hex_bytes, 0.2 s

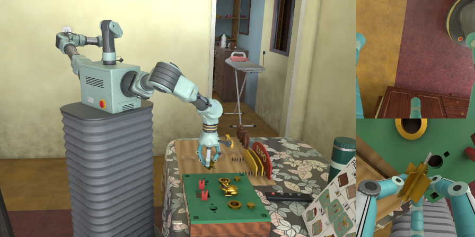R 136 594 1231, 0 100 1, -92 0 -39, 14, tips 0 -17 146, 10 8 144, -11 10 145. L -465 399 2139, 0 100 0, 73 0 -68, 142, tips 0 82 147, 71 -41 147, -71 -41 147. Base. Camera 737, 0 30 95, 100 -1 0

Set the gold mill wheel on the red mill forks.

A459857A87F4802982FF780080080080D7FF80D800800800800800800800800800000800800800800800800800800800800800800
